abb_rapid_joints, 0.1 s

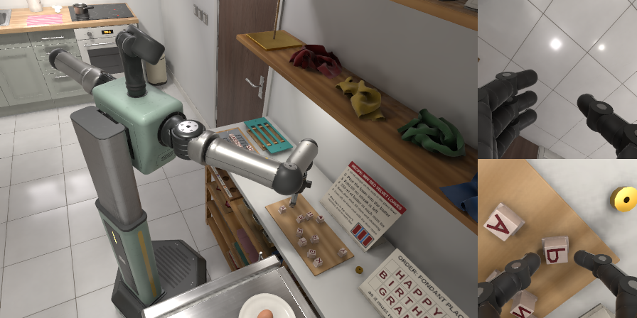R joints 92 82 -106 102 -72 -3 82, 431 -502 80, 6 2 -100, 89 45 6, 33, tips 0 -26 145, 23 103 129, 0 24 146, -23 103 129. L joints 44 98 -86 84 -49 10 0, 250 699 -5, -1 0 -100, -19 98 0, 40, tips 0 29 145, 23 -28 147, 0 -28 147, -23 -28 147. Torso joints 802. Base. Camera -474 -857 1104, 60 45 -66, 64 -76 6
T_ROB_R: MoveAbsJ [91.8,82.3,-106.2,101.9,-72.2,-2.6,82.3], vmax, fine, tool0;
T_ROB_R: g_MoveTo 32.9;
T_ROB_R: Set_thumb [0.0,-26.3,144.9];
T_ROB_R: Set_index [23.0,102.6,129.2];
T_ROB_R: Set_middle [0.0,24.4,146.2];
T_ROB_R: Set_ring [-23.0,102.5,128.9];
T_ROB_L: MoveAbsJ [43.5,98.3,-85.9,83.8,-49.0,9.9,0.5], vmax, fine, tool0;
T_ROB_L: g_MoveTo 39.9;
T_ROB_L: Set_thumb [0.0,29.5,144.8];
T_ROB_L: Set_index [23.0,-28.1,146.6];
T_ROB_L: Set_middle [0.0,-28.1,146.6];
T_ROB_L: Set_ring [-23.0,-28.1,146.6];
Set_torso [802.3];
Set_base [0.0,0.0,0.0];

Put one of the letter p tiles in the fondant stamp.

T_ROB_R: MoveAbsJ [90.4,81.9,-106.8,101.3,-70.3,-3.0,81.7], vmax, fine, tool0;
T_ROB_R: g_MoveTo 28.6;
T_ROB_R: Set_thumb [0.0,-23.3,143.9];
T_ROB_R: Set_index [23.0,102.8,129.1];
T_ROB_R: Set_middle [0.0,20.4,145.2];
T_ROB_R: Set_ring [-23.0,102.6,129.9];
T_ROB_L: g_MoveTo 40.0;
T_ROB_L: Set_thumb [0.0,29.3,145.3];
T_ROB_L: Set_index [23.0,-27.4,147.0];
T_ROB_L: Set_middle [0.0,-27.4,147.0];
T_ROB_L: Set_ring [-23.0,-27.4,147.0];
